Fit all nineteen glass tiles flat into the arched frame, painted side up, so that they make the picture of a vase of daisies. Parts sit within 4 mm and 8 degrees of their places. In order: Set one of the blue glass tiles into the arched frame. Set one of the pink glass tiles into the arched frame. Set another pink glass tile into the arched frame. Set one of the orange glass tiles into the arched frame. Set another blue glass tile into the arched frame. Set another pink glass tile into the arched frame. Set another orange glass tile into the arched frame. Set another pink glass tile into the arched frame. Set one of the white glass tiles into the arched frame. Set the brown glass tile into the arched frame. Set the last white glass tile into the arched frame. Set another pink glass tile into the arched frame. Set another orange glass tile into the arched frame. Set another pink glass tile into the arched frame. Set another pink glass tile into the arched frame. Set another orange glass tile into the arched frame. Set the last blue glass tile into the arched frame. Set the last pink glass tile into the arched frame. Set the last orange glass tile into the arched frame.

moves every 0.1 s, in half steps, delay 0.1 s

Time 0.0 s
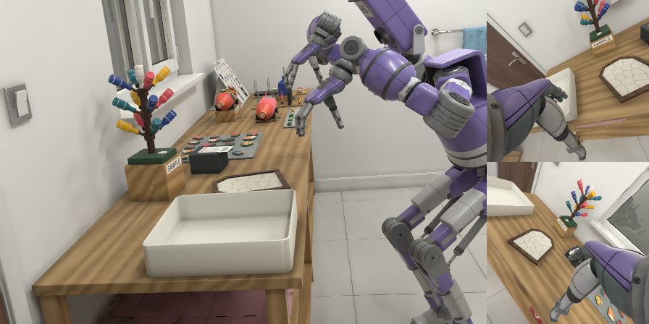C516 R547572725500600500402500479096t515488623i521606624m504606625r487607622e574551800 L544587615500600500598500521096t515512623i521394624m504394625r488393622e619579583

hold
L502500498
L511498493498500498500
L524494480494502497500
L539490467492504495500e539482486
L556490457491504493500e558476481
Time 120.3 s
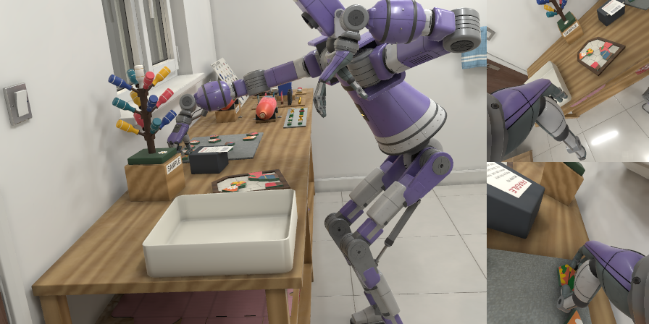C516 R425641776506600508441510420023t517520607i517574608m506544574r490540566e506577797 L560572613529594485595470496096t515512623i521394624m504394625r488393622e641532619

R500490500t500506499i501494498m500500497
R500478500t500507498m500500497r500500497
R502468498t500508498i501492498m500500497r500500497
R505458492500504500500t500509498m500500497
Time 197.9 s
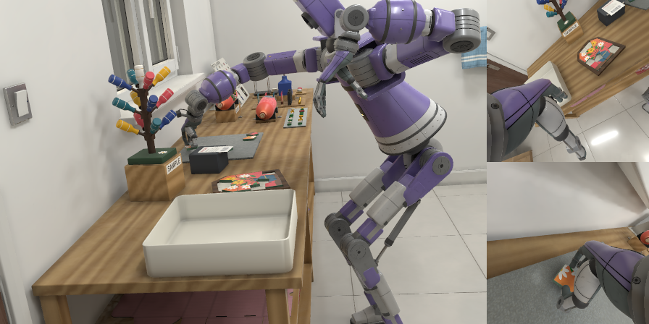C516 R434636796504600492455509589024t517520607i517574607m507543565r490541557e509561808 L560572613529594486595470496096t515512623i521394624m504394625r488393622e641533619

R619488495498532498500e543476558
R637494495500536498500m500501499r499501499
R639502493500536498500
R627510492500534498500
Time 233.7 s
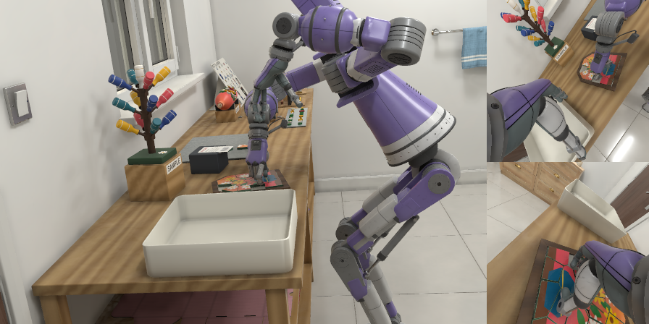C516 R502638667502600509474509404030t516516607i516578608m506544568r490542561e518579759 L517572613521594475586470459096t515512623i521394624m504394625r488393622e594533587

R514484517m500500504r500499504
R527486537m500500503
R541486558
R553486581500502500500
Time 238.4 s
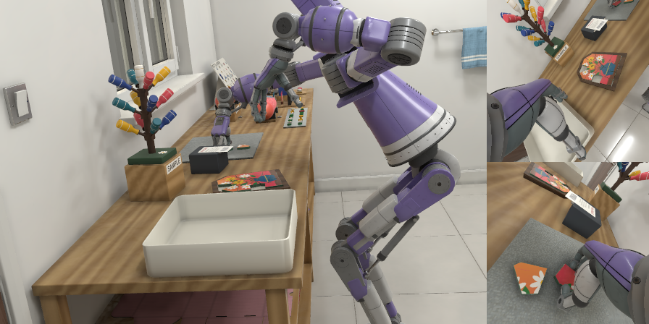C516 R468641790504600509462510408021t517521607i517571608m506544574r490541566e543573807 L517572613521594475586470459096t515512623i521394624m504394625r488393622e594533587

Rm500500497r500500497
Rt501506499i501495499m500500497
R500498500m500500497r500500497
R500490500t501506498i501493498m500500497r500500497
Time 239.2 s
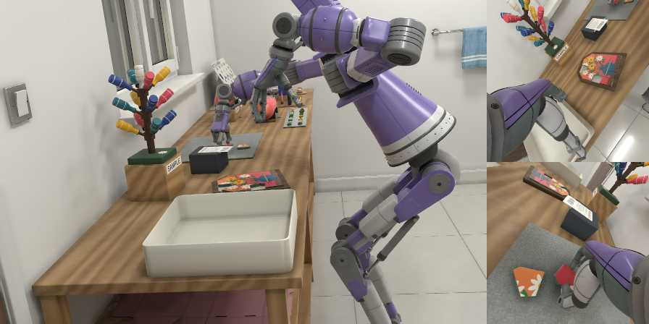C516 R468636789504600509462510408021t517522607i517570608m506544567r490541560e543571808 L517572613521594475586470459096t515512623i521394624m504394625r488393622e594533587

R511436441500492500500t501510497i502489496m500500497r500501498e505466511
R518432413500490500500e503462508
R522436390498486500500e494466499
R526446374498484498500t500510496m500501499r500501498e483476488
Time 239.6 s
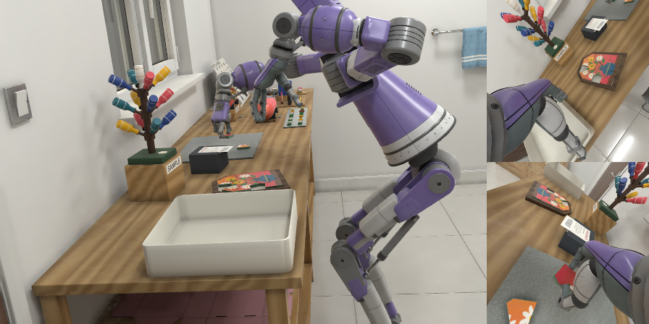C516 R471622774503600510468510406021t517522607i517570608m506544564r490542557e545565810 L517572613521594475586470459096t515512623i521394624m504394625r488393622e594533587

R526460372500484498500e474480480
R528472370500484500500e468484473
R529482364498484500500e459488462
R526492366498484500500e456494454
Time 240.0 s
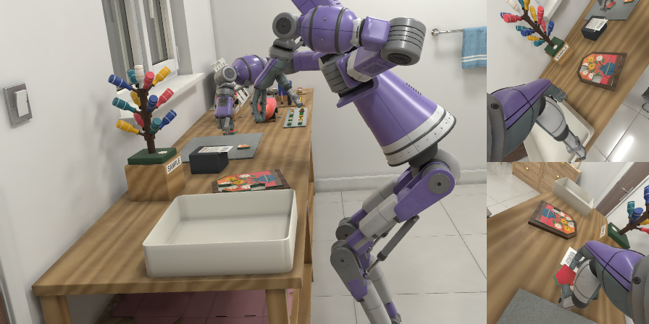C516 R477614746502599510480510403021t517522607i517570608m506545563r490543556e540560806 L517572613521594475586470459096t515512623i521394624m504394625r488393622e594533587

R528500366498484500500e451498443
R529506364498484500500e450500435
R529512364500482500500e447504423
R528516366500482500500e450506415
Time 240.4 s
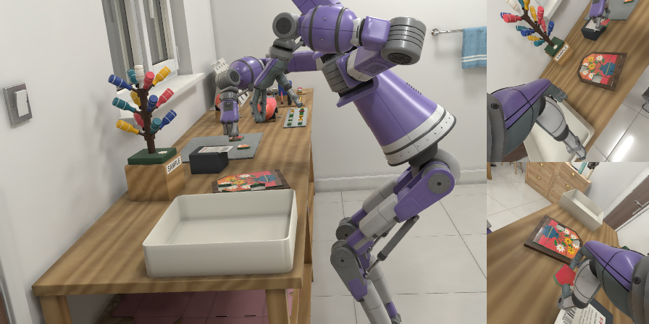C516 R482615716501600510492510401021t517522607i517570608m506545563r490543556e529559794 L517572613521594475586470459096t515512623i521394624m504394625r488393622e594532587

R529520364498484500500e453510405
R526528366498484500500e459516400
R528532366498484500500e466520392
R526538372500484502500e478534392
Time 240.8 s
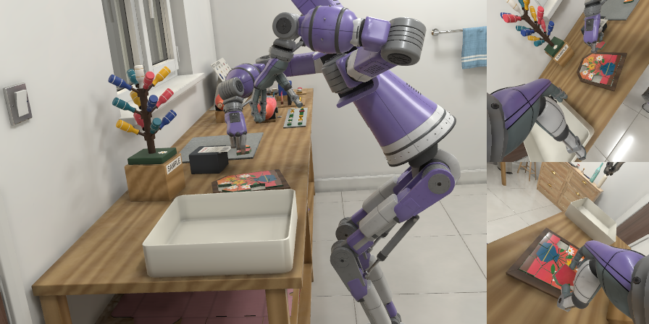C516 R488620687500600510505510401021t517522607i517570608m506545563r490543556e519561774 L517572613521594475586470459096t515512623i521394624m504394625r488393622e594533587

R526546376500484502500e490556389
R522548394498486502500e503568402
R518546415498490502500e508554416
R511534441500494500500
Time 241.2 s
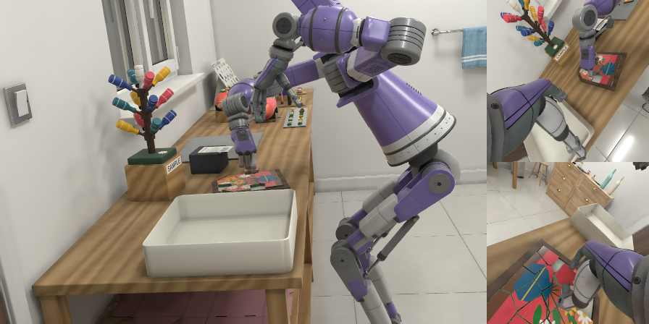C516 R493629662499600510516510402021t517522607i517570608m506545563r490543556e516571750 L517572613521594475586470459096t515512623i521394624m504394625r488393622e594533587

R508522461500496500500
R504516478
R501516494
R500510500
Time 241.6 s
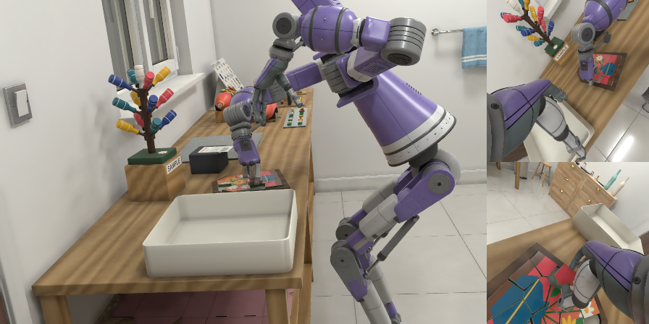C516 R495634654499600510519510402021t517522607i517570608m506545563r490543556e517576740 L517572613521594475586470459096t515512623i521394624m504394625r488393622e594533587

hold
hold
R506500503500494500500
R510500505500488500500
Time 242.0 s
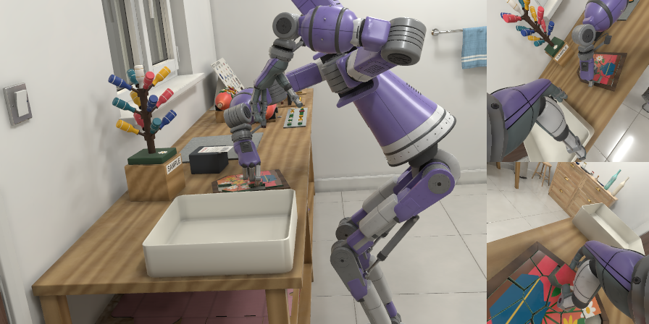C516 R495635655498600510519510402021t517522607i517570608m506545563r490543556e518577740 L517572613521594475586470459096t515512623i521394624m504394625r488393622e594533587

R508502503
R502504500
R500506500
R500508500
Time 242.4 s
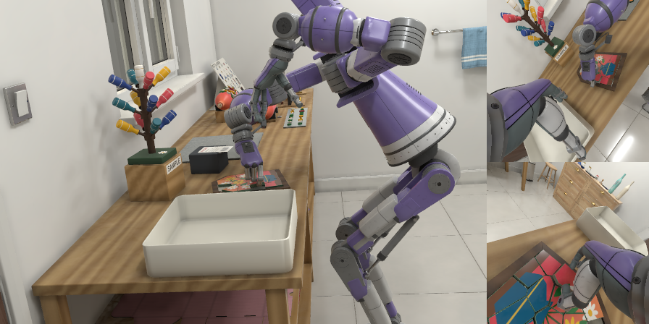C516 R496636655498600510524510403021t517522607i517570608m506545563r490543556e518577740 L517572613521594475586470459096t515512623i521394624m504394625r488393622e594533587

R500510500
R500510500
R500508498e506518499
R500506498e508522499
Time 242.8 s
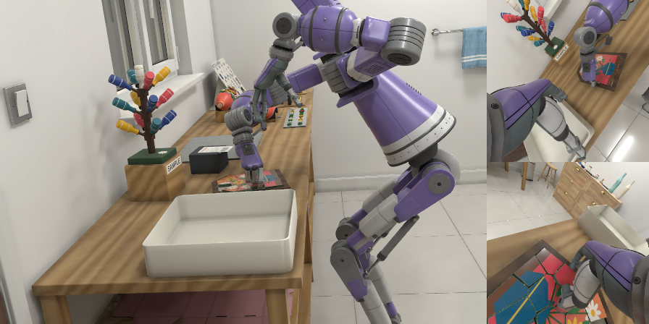C516 R496638655498600510524510403021t517522607i517570608m506545563r490543556e518579740 L517572613521594475586470459096t515512623i521394624m504394625r488393622e594533587

Re504510500
hold
hold
Rt501505498i501495498
Rt501500500i500499500
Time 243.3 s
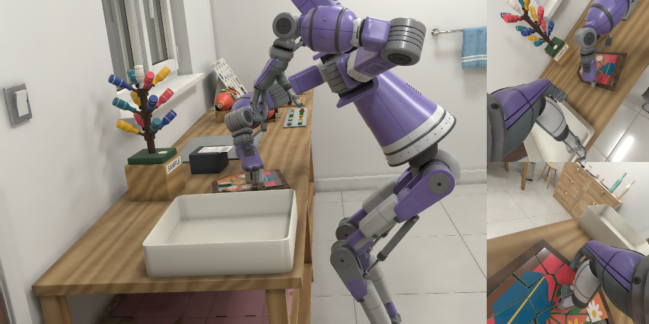C516 R496639655498600509524510403021t517522607i517570608m506545563r490543556e519581739 L517572613521594475586470459096t515512623i521394624m504394625r488393622e594533587

Rt500499500i500501500
Rt499498500i500502500
Rt499497500i500503500
Rt499496500i499505500m500499502r500499502
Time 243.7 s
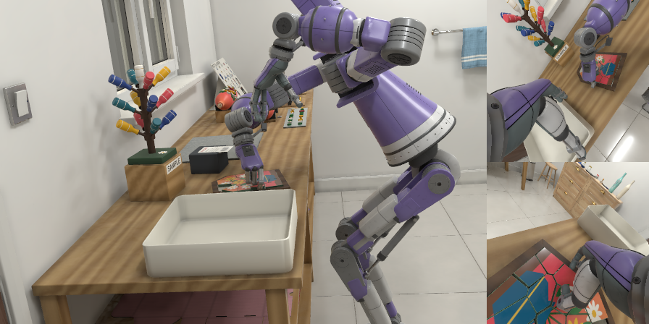C516 R496639655498600509524510403023t517521607i517571608m506545563r490543556e519581739 L517572613521594475586470459096t515512623i521394624m504394625r488393622e594533587

Rt499496500i499506500m500499505r500499505
Rm500498507r500497506
Rt500499500m500499507r500498507
Rm500500506r500499505
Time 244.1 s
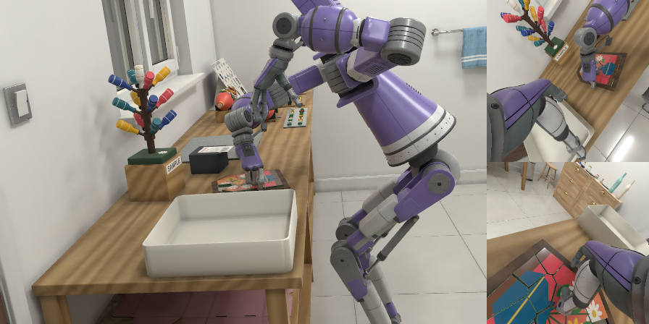C516 R496638655498600509524510403029t516516607i516577608m506544568r490542560e519581739 L517572613521594475586470459096t515512623i521394624m504394625r488393622e594533587

R500494500
R500486500r500500502
R505482507
R516484520m500500501
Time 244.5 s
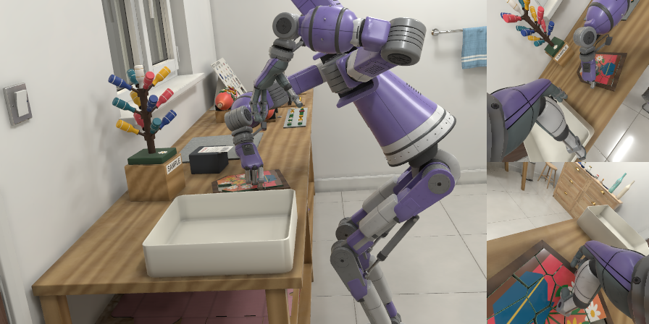C516 R496637655498600510524510403030t516516607i516578608m506543574r490540565e519580740 L517572613521594475586470459096t515512623i521394624m504394625r488393622e594533587

R531486539
R545488560500502500500
R559488584500504500500e502494605
R571488603500506500500e513490624
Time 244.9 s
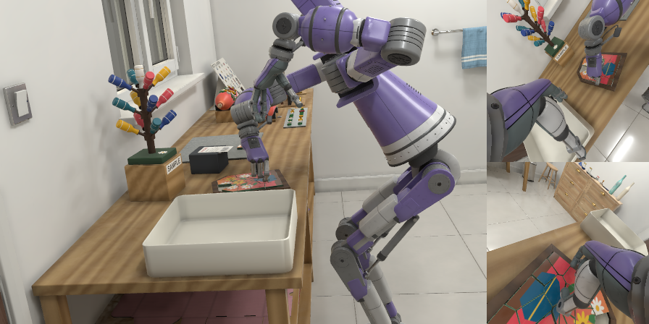C516 R502634663498600509523510403030t516516607i516578608m506543574r490540566e518580751 L517572613521594475586470459096t515512623i521394624m504394625r488393622e594533587

R574488615500506498500e524492627
R571490623500504498500e538492630
R563492626500504498500e552492629
R553492625500506498500e565488622
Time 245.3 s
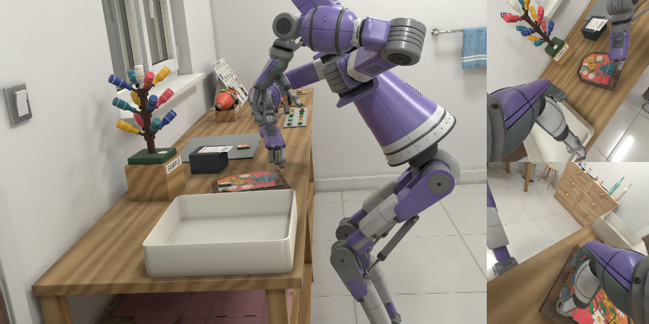C516 R518631687497600509519509402030t516516607i516578608m506543574r490540566e523578778 L517572613521595475586470459096t515512623i521394624m504394625r488393622e594533587

R546494633502506498500e581484624
R534496636502506498500e596480615
R521498641502506498500e612476611
R507500639502506498500e618474595
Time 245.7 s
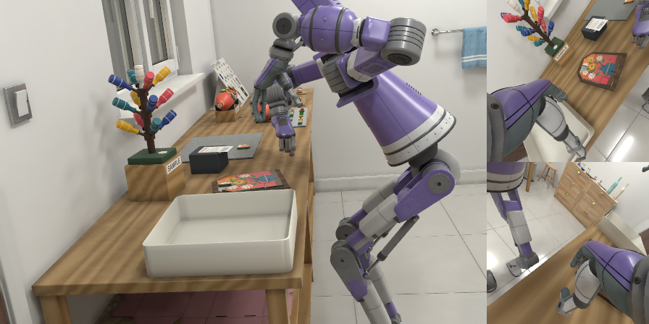C516 R528630714498600509514509401030t516516607i516578608m506543574r490540566e541575805 L517572613521595475586470459096t515512623i521394624m504394625r488393622e594533587

R489502638502508498500e612474573
R471502638500508498500e602474554
R453504634500508498500
R440506629502506498500
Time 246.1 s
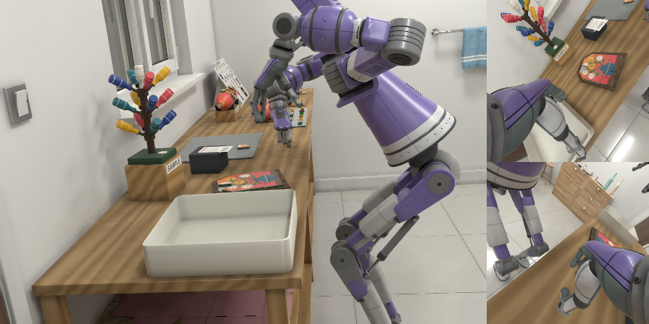C516 R526630744499600509509509401030t516516607i516578608m506543574r490540566e565569821 L517572613521595475586470459096t515512623i521394624m504394625r488393622e594533587

R429508618502506500500
R415510611502506500500
R406512604502506500500e465500489
R399512593502506500500e448500481
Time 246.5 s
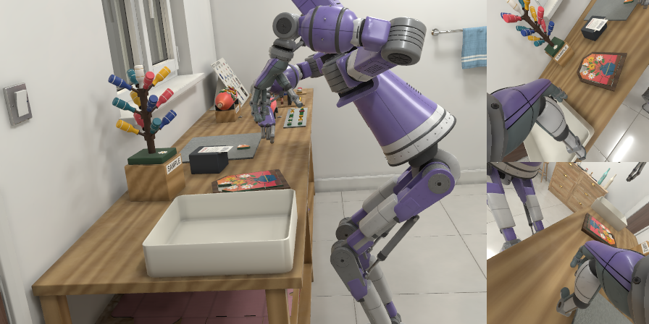C516 R514631767499600509505509400030t516516607i516578608m506543574r490540566e571568823 L517572613521594475586470459096t515512623i521394624m504394625r488393622e594533587

R400512581502506500500
R410510566502506500500
R425508549
R445504533
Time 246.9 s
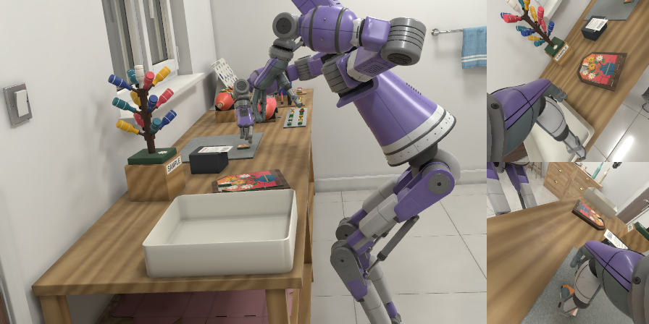C516 R491634788501600509500509400030t516516607i516578608m506543574r490540566e558570818 L517572613521594475586470459096t515512623i521394624m504394625r488393622e594533587

R466506517
R485512507
R496514500
hold
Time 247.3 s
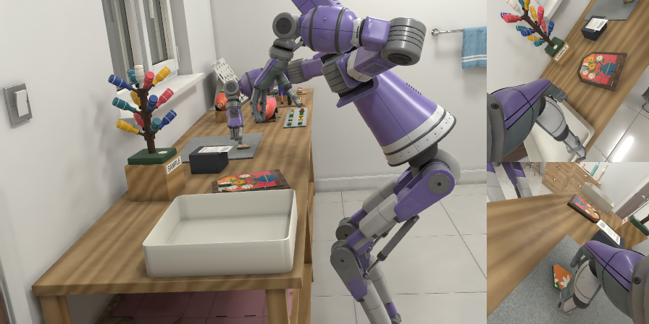C516 R483635793500600509500509400030t516516607i516578608m506543574r490540566e551571814 L517572613521594475586470459096t515512623i521394624m504394625r488393622e594533587

R500502500500502500500
hold
R500500500
R502506498
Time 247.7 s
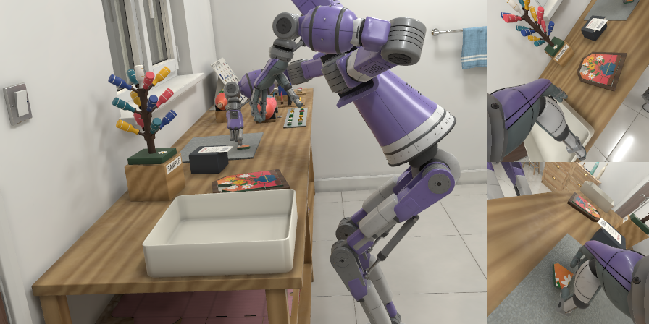C516 R483636793500600509499509400030t516516607i516578608m506543574r490540566e551572814 L517572613521594475586470459096t515512623i521394624m504394625r488393622e594533587

R508516499500498500500
R510520499
R506518499500498500500
R502512498
